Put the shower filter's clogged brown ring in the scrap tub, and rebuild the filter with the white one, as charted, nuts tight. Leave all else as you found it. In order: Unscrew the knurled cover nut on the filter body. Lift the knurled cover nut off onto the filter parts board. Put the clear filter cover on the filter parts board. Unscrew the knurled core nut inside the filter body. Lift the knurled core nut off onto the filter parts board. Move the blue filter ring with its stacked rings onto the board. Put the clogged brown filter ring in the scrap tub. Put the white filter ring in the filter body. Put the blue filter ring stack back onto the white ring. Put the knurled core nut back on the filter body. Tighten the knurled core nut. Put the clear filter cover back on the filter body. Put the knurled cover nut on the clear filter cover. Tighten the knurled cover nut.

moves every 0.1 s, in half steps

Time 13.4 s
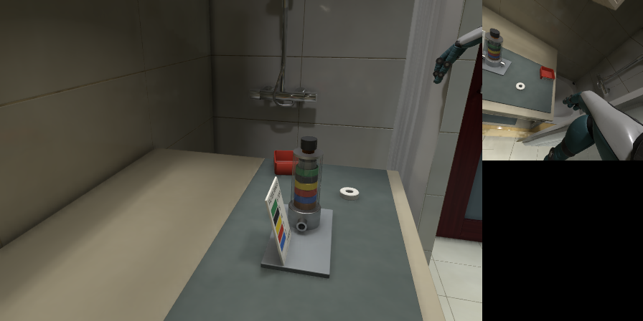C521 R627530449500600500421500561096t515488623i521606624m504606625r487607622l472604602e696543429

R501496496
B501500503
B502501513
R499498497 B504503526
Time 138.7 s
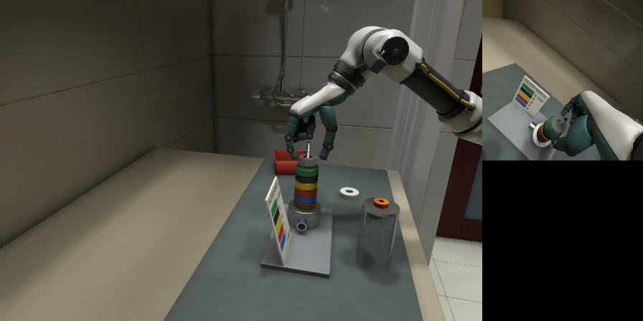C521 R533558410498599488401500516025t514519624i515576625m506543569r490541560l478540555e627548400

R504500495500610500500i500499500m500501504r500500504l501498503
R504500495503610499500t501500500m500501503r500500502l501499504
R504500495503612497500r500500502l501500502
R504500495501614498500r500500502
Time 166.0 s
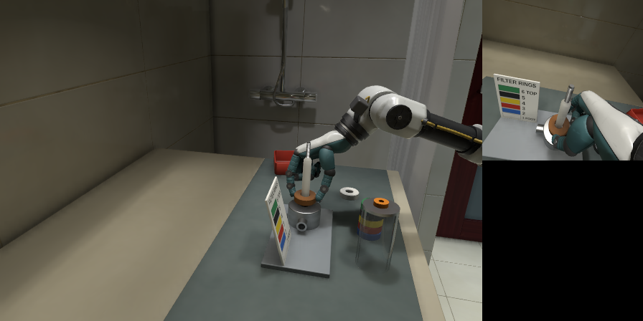C521 R533579410481590461411500546023t514520624i515573625m506544568r490540560l479540555e642555404

R503462499
R503462499m500500497r500501498l500501498
R503464499
R503466499
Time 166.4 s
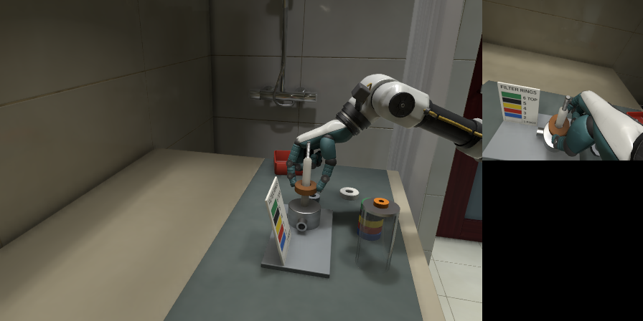C521 R533574410480590461411500546023t514520624i515573625m506544564r490541558l479541552e641554405

R503468499m500501498r499501499l500501499
R503470499
R503468499
R503468499t504525493r500501499l500500499
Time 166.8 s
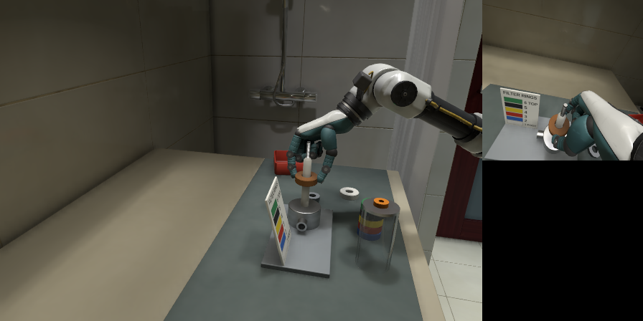C521 R533569410480590461411500546024t514520624i515572625m506545563r490542557l478542552e640554406

R503468499
R503468499
R503468499
R503468499
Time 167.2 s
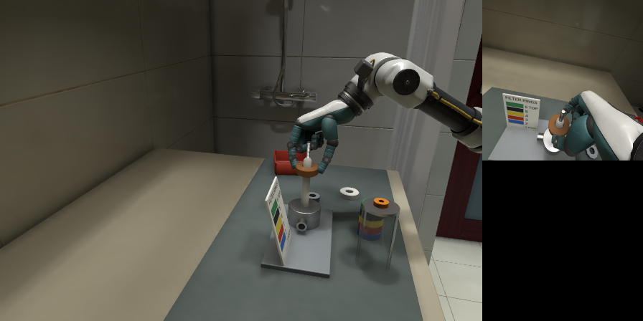C521 R533564410480590461411500546024t514520624i515573625m506545563r490543556l478542551e638553406

R503470499
R503470499
R503468499
R503464499
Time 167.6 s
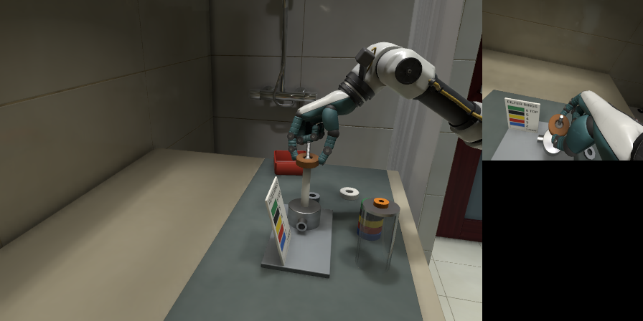C521 R533559410480590461411500546024t514520624i515573625m506545563r490543556l478542551e637552407

R503452499
R503434499
R505432510501502498500
R505446529501506498500
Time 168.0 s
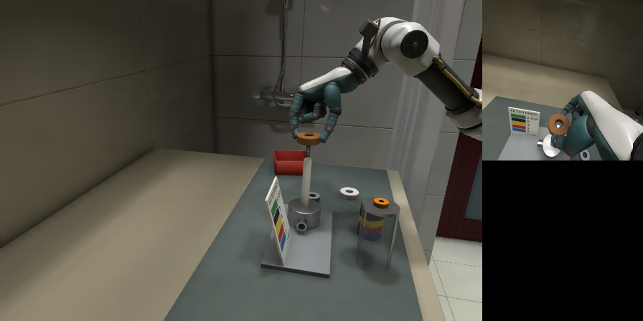C521 R533547411480590462411500546023t516520624i515573625m506545563r490543556l478542551e632548409

R505464554500508500500
R506488582500510500500
R507508599500512500500
R509520606500512500500
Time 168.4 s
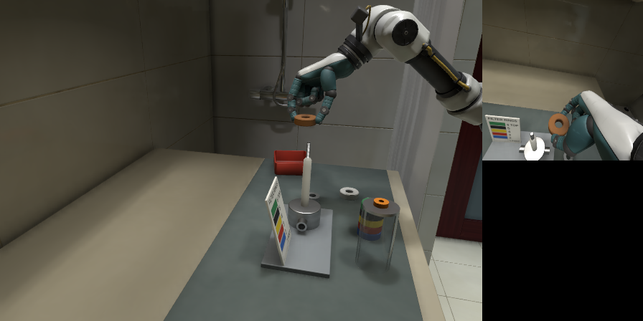C521 R534544427477590463415500552023t516520624i515573625m506545563r490543556l478542551e635543423

R510528602500510500500
R507530597500508500500
R507534597500510500500
R507538599502510501500
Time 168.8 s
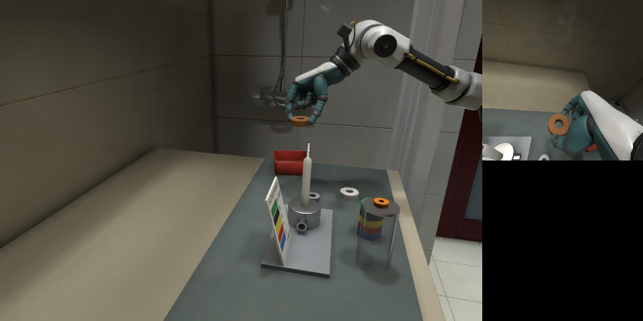C521 R535551449475590464419501558023t516520624i515573625m506545563r490543556l478542551e642537436

R507544597502510501500
R506546595501510503500
R506552590499510502500
R506560582500510500500
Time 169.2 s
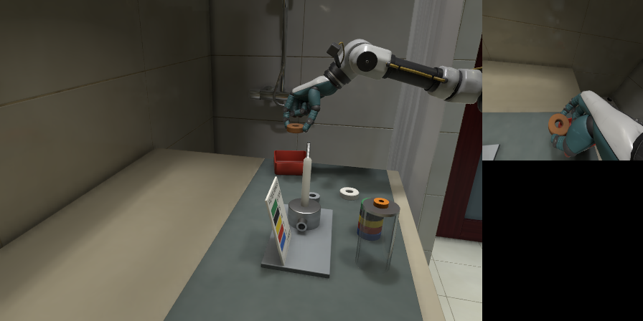C521 R536562470472590466423500564023t516520624i515573625m506545563r490543556l478542551e643533441

R506570571502510501500
R506578553502510501500
R504572531502510501500t501524494r500501500
R502556513
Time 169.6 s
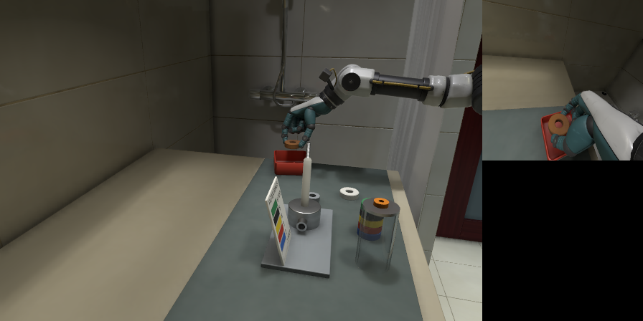C521 R537578483470590468427500569023t516520624i515573625m506545563r490543556l478542551e639533439

R502532501502504501500
R501510496
hold
R503494497
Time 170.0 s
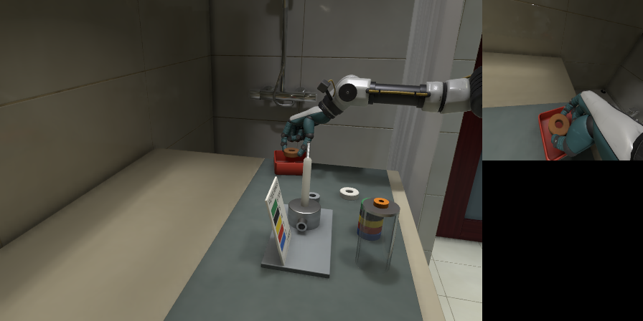C521 R537583484469590469429500570024t515520624i515573625m506545563r490543556l478542551e637533437

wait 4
R503494497
hold
R503494497
hold
hold
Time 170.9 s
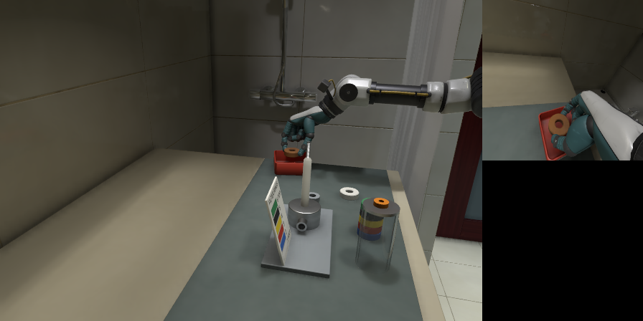C521 R537583483469590469429500570024t515520624i515573625m506545563r490543556l478542551e638534437

R498496499503500497500
R496502501506500494500
R492514499507500492500
R494528498506500494500
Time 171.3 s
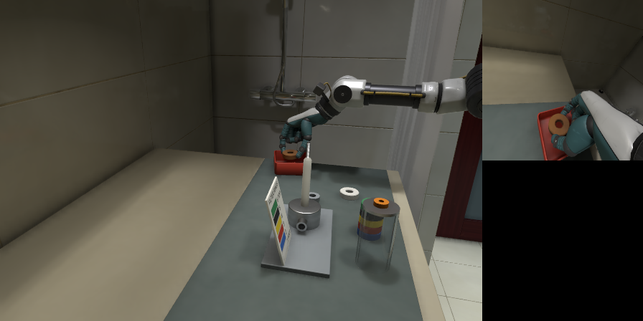C521 R535586484473592472429500570024t515520624i515573625m506545563r490543556l478542551e633533435

R499534497
R503536497
R503526499
R503516497
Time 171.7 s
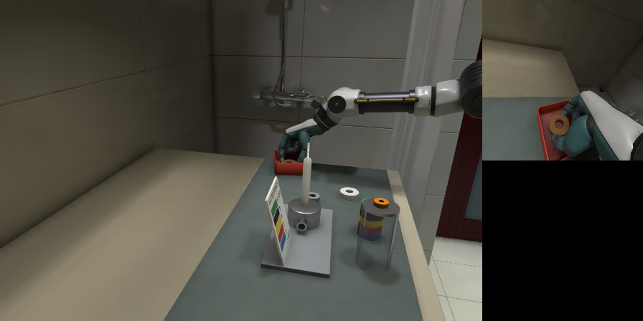C521 R535593484474593473429500570024t515520624i515573625m506545563r490543556l478542551e629531432

R503506497
hold
hold
hold
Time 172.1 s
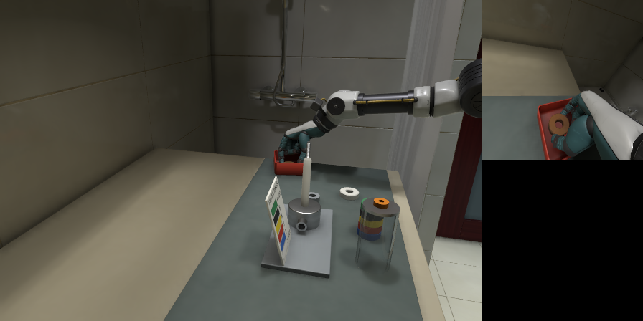C521 R535594484474593473429500570024t515520624i515573625m506545563r490543556l478542551e627531431

Rt501512498i501487498
Rt499500500i500499500
Rt500498500i500502500
R503492497t500496500i500504500
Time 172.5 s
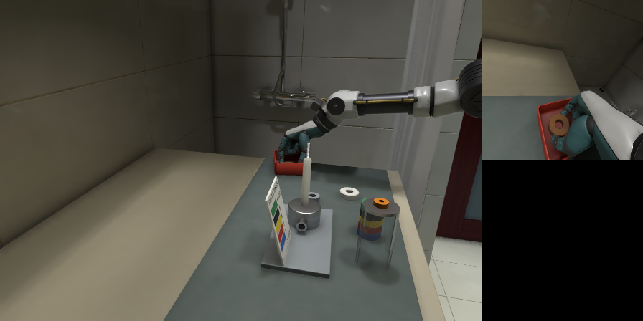C521 R535594484474593473429500570027t515518624i515575625m506545563r490543556l478542551e627531431

R503480497t500495500i500506500m500499503r500499502l500499501
R503462497m500499506r500498505l501497503
R503444497t500498500i500502500r500499504l501498505
R505434491m500500506r500497504
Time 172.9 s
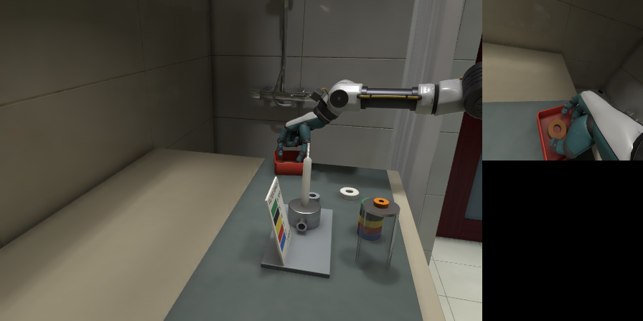C521 R535586484474593474429500570033t515514624i515579625m506544568r490542560l479539554e631532433

R508438465500496500500m500500506r500498504
R509448436497492501500t500501500l500501503
R524468417497490503500m500500503
R540486412497488503500r500500502l500500503
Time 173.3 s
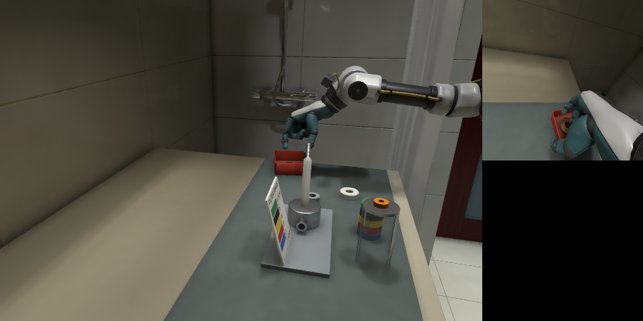C521 R538578471474592472425499566032t515515624i515579625m506544573r490540564l478540558e642537436

R561506419495488503500m500500501
R574514430495488503500
R584522437495488503500r500501501
R586524444495488503500
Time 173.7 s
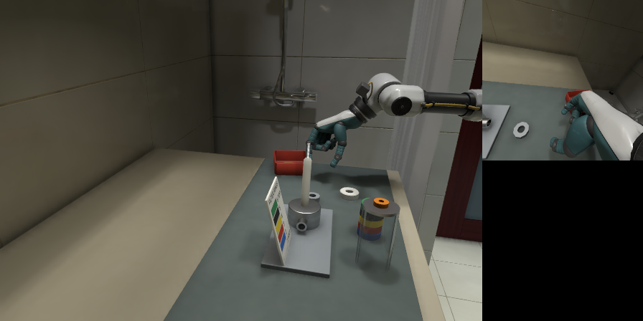C521 R554581457475591467420500560032t515515624i515579625m506544574r490540565l478539559e663540442

R584526450496490501500
R576524456497490501500
R558520467497492501500
R539512477
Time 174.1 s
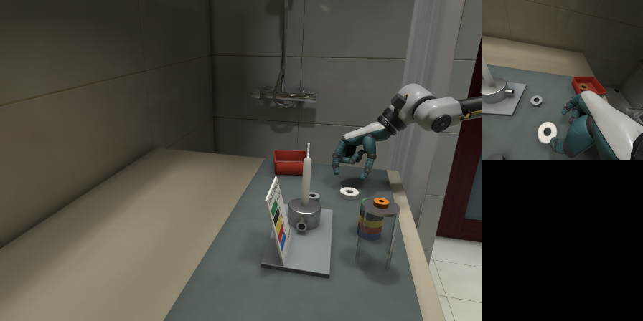C521 R568586448476590464417500555032t515515624i515579625m506544574r490540566l478539559e680534449

R519506487498498499500
hold
hold
hold
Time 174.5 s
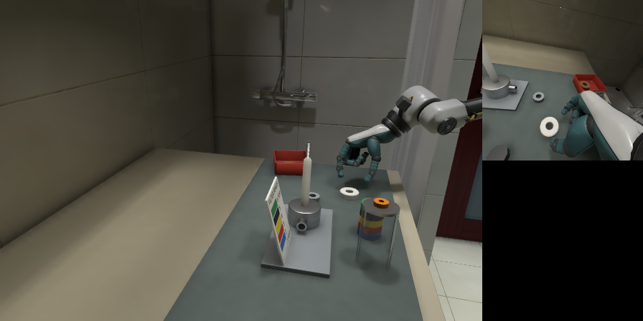C521 R570587448476590464416500555032t515515624i515579625m506544574r490540566l478539559e682532449

hold
hold
hold
R498498499
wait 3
